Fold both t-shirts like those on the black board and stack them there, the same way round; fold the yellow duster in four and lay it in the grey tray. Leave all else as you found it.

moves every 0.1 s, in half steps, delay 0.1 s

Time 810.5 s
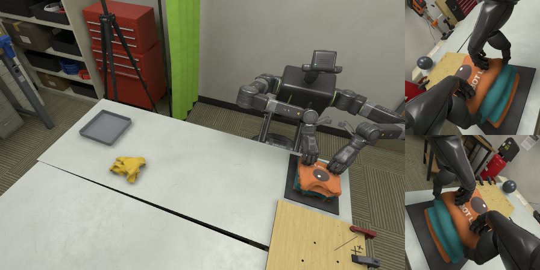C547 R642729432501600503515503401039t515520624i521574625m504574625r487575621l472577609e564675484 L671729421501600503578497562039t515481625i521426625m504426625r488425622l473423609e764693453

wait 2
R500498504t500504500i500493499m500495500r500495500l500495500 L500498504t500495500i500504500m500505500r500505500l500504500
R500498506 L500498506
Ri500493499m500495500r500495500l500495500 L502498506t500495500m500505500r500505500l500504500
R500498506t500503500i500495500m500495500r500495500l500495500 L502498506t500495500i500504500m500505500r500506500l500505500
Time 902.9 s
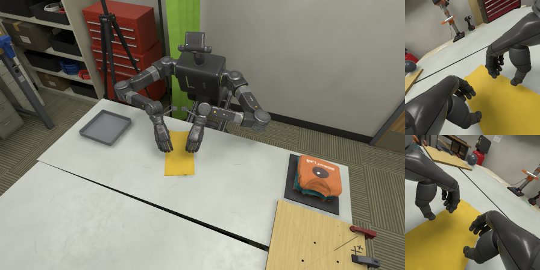C547 R466742458521598497525492403036t515521625i521572625m504572626r487573622l473575609e393708537 L492741458480598496522508597036t515479624i521428625m504428626r488427621l472425610e586710479

hold
R500506502 L500506502
R500514502 L500514502
R500520502 L502520502502500500500
R500518502502500500500e500504500 L502520502
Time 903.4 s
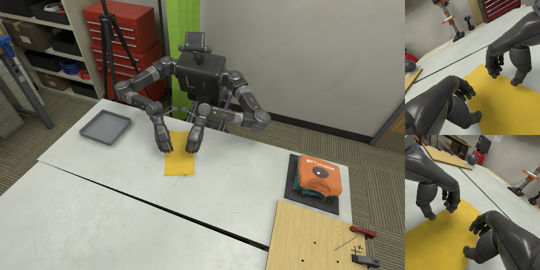C547 R466743458521598497525492403036t515521625i521572625m504572626r487573622l473575609e393709537 L492743458480598496522508597036t515479624i521428625m504428626r488427621l472425610e586711480

R500518502 L500520502502500500500
R500518502 L500518502
R500514502 L500512502
R500510502 L500508502
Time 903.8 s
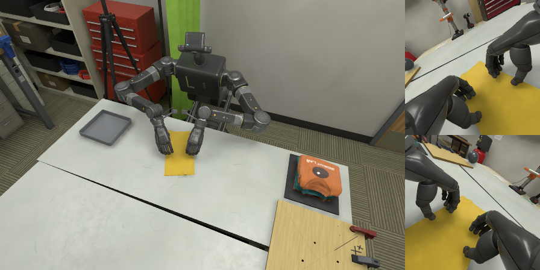C547 R466747458521598498525493403036t515521625i521572625m504572626r487573622l473575609e393710537 L492747458480598498522507597036t515479624i521428625m504428626r488427621l472425610e586713480

R500506502 L500506502
R500506502 L500508502
R500506502 L500508502
R500506502 L500506502
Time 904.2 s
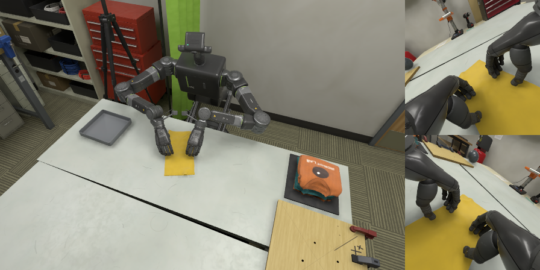C547 R466749458521598498525493403036t515521625i521572625m504572626r487573622l473575609e393711537 L492749458480598498522507597036t515479624i521428625m504428626r488427621l472425610e587714480

hold
hold
Rt500505500i500495500m500494500r500494500l500495500 Lt500495500i500505500m500506500r500504500l500504500
hold
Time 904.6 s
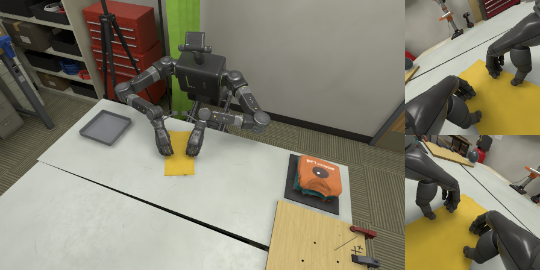C547 R466750458521598498525493403036t515521624i521572625m504572626r487573622l473574609e393712537 L492749458480598498522507597036t515478624i521428625m504428626r488427621l472425610e587715480

Rt500505500i500495500m500494500r500494500l500495500 L500504500500500500500i500505500m500506500r500504500l500504500
Rt500505500i500495500m500494500r500494500l500495500 Lt499496500i500505500m500506499r500504500l500505500
Ri500495500m500494500r500494500l500495500 Li500505500m500506499r500504500l500505500
Rt499505500i500495500m500494500r500494500l500495500 Lt499497500i500505500m500506500r500504500l500505500
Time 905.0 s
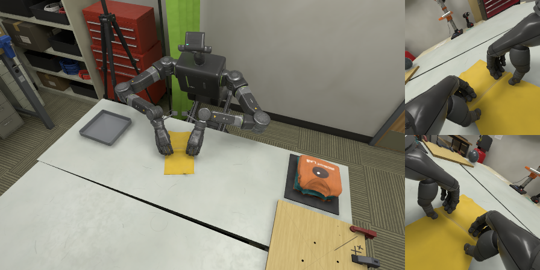C547 R466750458521598498525493403022t516527625i521565625m504564626r487564622l473567609e393712537 L492750458479598498523507597023t516473624i521435626m504436625r488433621l472431610e587715480

Rt499505500i500495500m500494500r500494500l500495500 Lt499496500i500506500m500505500r500504500l500506500
Rt500505500i500495500m500495500r500494500l500495500 Li501506500m500505500r500504500l500506500
Rt500505500i500495500m499495500r500494500l500495500 Lt499496500i501506500m500505500r500504500l500506500
Rt500505500i500494500m499495500r500494500l500495500 Lt499496500i500506500m500505500r500504500l500506500
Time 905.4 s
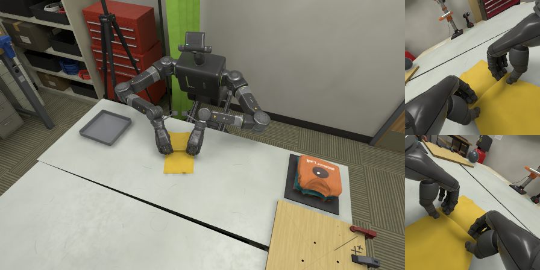C547 R466750458521598498525493403010t515533625i521559626m505557625r487557622l472561609e393712537 L492750458479598498523507597013t516469624i521442626m504442625r488438621l472439610e587715480

Rt500505500i500494500m500495500r500494500l500495500 Lt500496500i500506500m500505500r500504500l500506500
R498502502t500506500i500494500m500494500r500494499l500495500 Lt500496500i500506500m500505500r500504500l501506500
R498502502502500500500t500506500i500493499m500494500r500495499l500495500 Lt500495500i500507499m500505500r500504500l501506500
Rt500507499i500492498m500494499l500495500 Lt500495500i500506498m499506500r500504500l501506499
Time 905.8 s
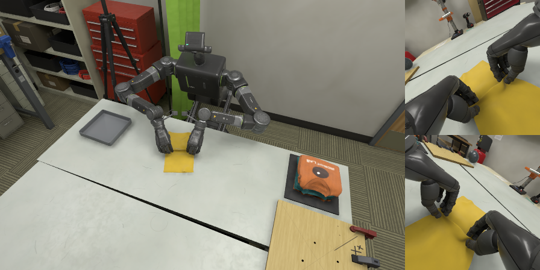C547 R466750458521598498525492403002t515536625i521554626m504552626r487549622l472555609e393712537 L492749458479598498523507597004t515466625i521447626m505447626r488443621l472446610e587715480

Rt500510497i500494498m500497498l500495500 Lt500494499m499506499r500504500
Rt502523492i499488496m501494497 Lt500493498i499505498m500503498r500507500
Rt503533485i498482492m501491495 Lt501479493i498511496m501506497r500508500
Rt504536483i497480491m501490495 Lt503468487i497517493m501509496r500506500
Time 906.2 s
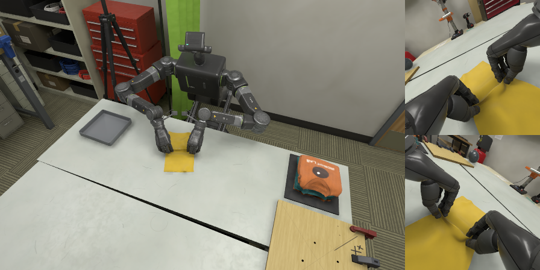C547 R466749458521598498525493403000t515537626i522552626m504551626r487547621l472549609e393712537 L492749458479598498523507597001t515466625i521451625m504449626r488449622l473451609e587715480

Lt504464484i498519491m501510495
hold
Ri497480491 L502506502
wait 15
R498496502 L502498502e500492500
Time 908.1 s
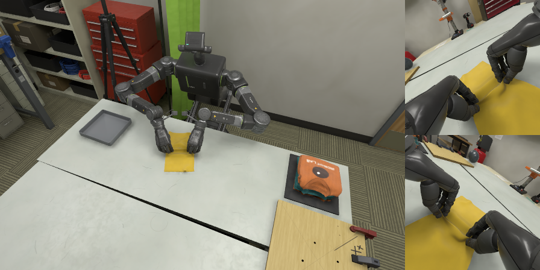C547 R466749458521598498525493403000t516538625i522552626m505551626r487547621l472549609e393712537 L492749458479598498522507597000t516464625i521450626m505449626r488453622l473451609e587715480

R498488502 L502492502
R498482502 L502484502
R498478502m500489494 L502480502
R500478504 L500476502
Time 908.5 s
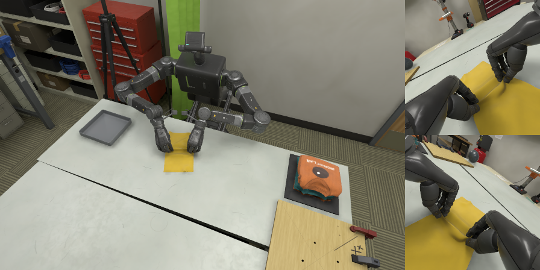C547 R466748458521598499525494403000t516538625i522552626m504551626r487547621l472549609e393711537 L492748458479598498522507597000t516464625i521449626m505449626r488453622l473451609e587713480

R500478502 L500478502
R498478502t503535483 L500478502
R498476502 L502478502
R498472502498500500500 L500472502
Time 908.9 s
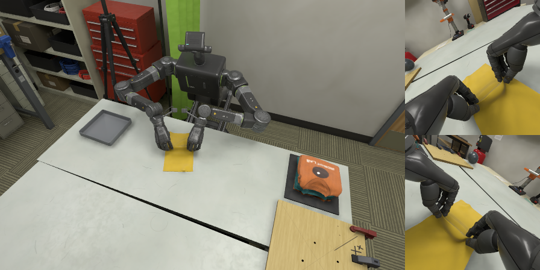C547 R466744458521598499525493403000t516538625i522553626m502550626r487547621l472549609e393709537 L492744458479598498522507597000t516464625i521449626m505449626r488453622l473451609e586712480

R500466502 L502466502498500500500
R500464502498500500500 L500464502
R500462502498500500500 L500464502
R498462502 L500462502498500500500
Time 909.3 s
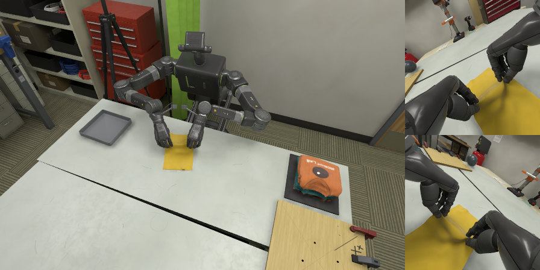C547 R466738458521598498525492403000t516538625i522553626m502550626r487547621l472549609e393707537 L492738458479598497522507597000t516464625i521449626m505449626r488453622l473451609e586709479

R498462502498500500500 L502462502
R500464502498500500500e500478498 L502462502498500500500e498476496
R500464502 L502462502498500500500
R498462502498500500500 L500462500496500500500
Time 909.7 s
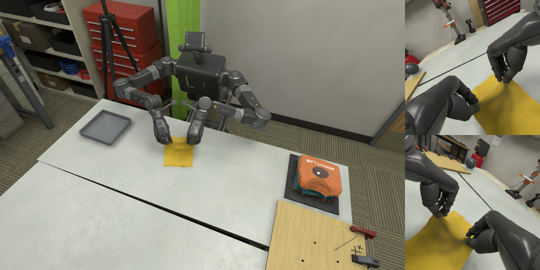C547 R466731458521598496525491404000t516538625i522553626m502550626r487547621l472549609e393703536 L492731458479598496522509597000t516464625i521449626m505449626r488453622l473451609e585706478

R498464502498500500500 L500466502
R498476502 L500476502
R500488502 L502488502
hold
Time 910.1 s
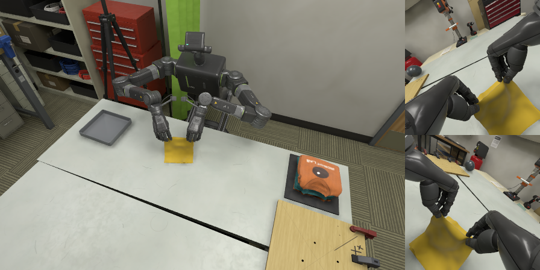C547 R466725458521598495525490404000t516538625i522553626m502550626r487547621l472549609e393700536 L492725458479598495522510597000t516464625i521449626m505449626r488453622l473451609e584702478

hold
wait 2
R498486502498500500500 L498486502
R496472500 L498472500498500500500
R494462500 L496462500
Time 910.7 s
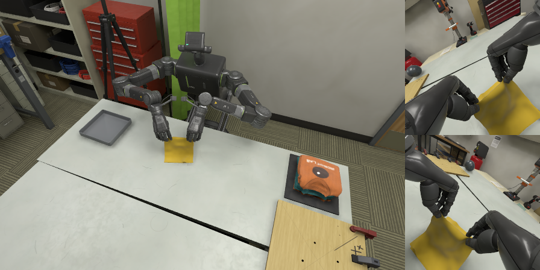C547 R466725458521598495525490404000t516538625i522553626m502550626r487547621l472549609e393699536 L492725458479598495522510597000t516464625i521449626m505449626r488453622l473451609e584702478

R494464500498500500500 L496462500496500500500
R494464500t503535483 L496464500
R494462500496500500500 L496464500
R496462500 L496462500498500500500
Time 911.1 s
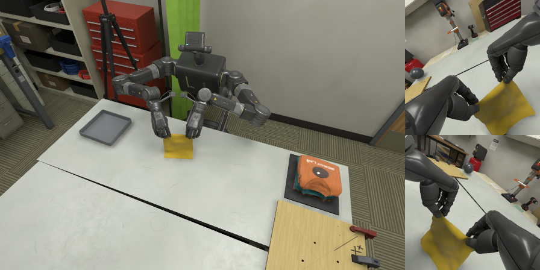C547 R465718458521598494525488404000t516538625i522553626m502550626r487547621l472549609e393696536 L491718457479598493522512597000t516464625i521449626m505449626r488453622l473451609e582699477

R496464500 L496462500
R496464500498500500500 L496462500
R494464500 L496464500498500500500
R494464500498500500500 L496464500496500500500e492476500
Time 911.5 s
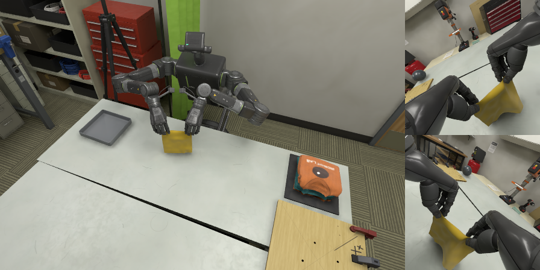C547 R464711457521597492525487404000t516538625i522553626m502550626r487547621l472549609e393693536 L490711457479598492522512597000t516464625i521449626m505449626r488453622l473451609e580695477

R496462500496500500500 L496464500
R496462502e502478500 L496462500
R496466502 L498466500498500500500
R496476500 L498476502
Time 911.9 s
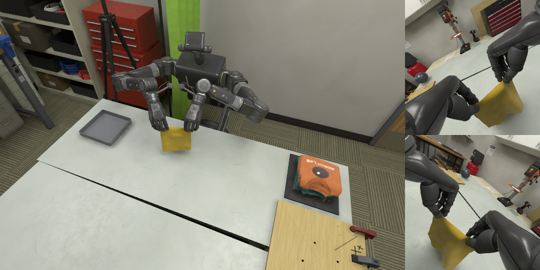C547 R463704457521597490525485404000t516538625i522553626m502550626r487547621l472549609e394690536 L489704456479597491522514596000t516464625i521449626m505449626r488453622l473451609e578691476

hold
hold
hold
hold
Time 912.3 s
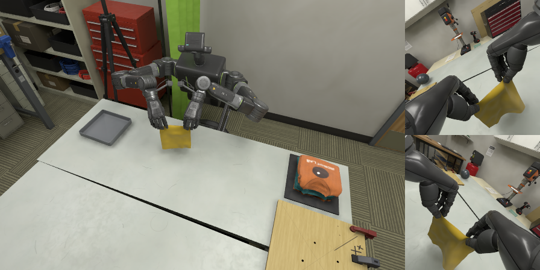C547 R463701456521597490525485404000t516539625i522553626m502550626r487547621l472549609e394688536 L489701456479597490522515596000t516464625i521449626m505449626r488453622l473451609e577689476

hold
hold
hold
hold
